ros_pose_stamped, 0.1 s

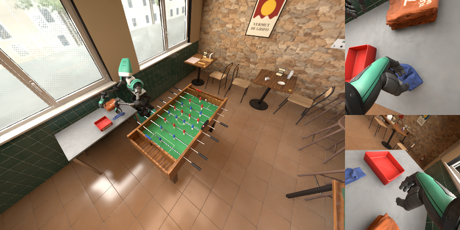R 614 -27 164, 15 8 -99, 85 49 17, 26, tips 15 26 124, 21 67 125, 4 68 125, -12 68 121, -28 70 109. L 447 166 67, -24 25 -94, -63 69 35, 28, tips 15 -25 124, 21 -68 125, 4 -68 125, -13 -69 122, -28 -71 109. Base. Camera 635 1816 1436, -41 -53 -74, -74 67 -6
right_pose: {position: {x: 0.6135, y: -0.0272, z: 0.1636}, orientation: {x: 0.497, y: 0.863, z: 0.074, w: 0.043}}
right_gripper: {position: 0.0259}
right_thumb: {thumb_x: 0.0153, thumb_y: 0.0265, thumb_z: 0.1242}
right_index: {index_x: 0.0209, index_y: 0.0672, index_z: 0.1254}
right_middle: {middle_x: 0.0040, middle_y: 0.0676, middle_z: 0.1255}
right_ring: {ring_x: -0.0125, ring_y: 0.0680, ring_z: 0.1213}
right_little: {little_x: -0.0275, little_y: 0.0701, little_z: 0.1094}
left_pose: {position: {x: 0.4472, y: 0.1661, z: 0.0672}, orientation: {x: 0.356, y: -0.918, z: -0.163, w: 0.070}}
left_gripper: {position: 0.0280}
left_thumb: {thumb_x: 0.0154, thumb_y: -0.0253, thumb_z: 0.1242}
left_index: {index_x: 0.0207, index_y: -0.0685, index_z: 0.1251}
left_middle: {middle_x: 0.0043, middle_y: -0.0683, middle_z: 0.1254}
left_ring: {ring_x: -0.0126, ring_y: -0.0688, ring_z: 0.1217}
left_little: {little_x: -0.0278, little_y: -0.0709, little_z: 0.1093}
base: {forward: 0.0000, left: 0.0000, turn_left: 0.000}

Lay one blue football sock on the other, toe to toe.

right_pose: {position: {x: 0.6135, y: -0.0272, z: 0.1637}, orientation: {x: 0.497, y: 0.863, z: 0.074, w: 0.043}}
right_gripper: {position: 0.0265}
right_thumb: {thumb_x: 0.0150, thumb_y: 0.0258, thumb_z: 0.1249}
right_index: {index_x: 0.0208, index_y: 0.0679, index_z: 0.1256}
right_middle: {middle_x: 0.0039, middle_y: 0.0683, middle_z: 0.1250}
right_ring: {ring_x: -0.0125, ring_y: 0.0681, ring_z: 0.1212}
right_little: {little_x: -0.0275, little_y: 0.0703, little_z: 0.1095}
left_pose: {position: {x: 0.4502, y: 0.1663, z: 0.0688}, orientation: {x: 0.364, y: -0.915, z: -0.158, w: 0.069}}
left_gripper: {position: 0.0334}
left_thumb: {thumb_x: 0.0154, thumb_y: -0.0203, thumb_z: 0.1242}
left_index: {index_x: 0.0207, index_y: -0.0734, index_z: 0.1251}
left_middle: {middle_x: 0.0043, middle_y: -0.0733, middle_z: 0.1253}
left_ring: {ring_x: -0.0126, ring_y: -0.0738, ring_z: 0.1217}
left_little: {little_x: -0.0278, little_y: -0.0759, little_z: 0.1093}
base: {forward: -0.0001, left: 0.0001, turn_left: 0.000}
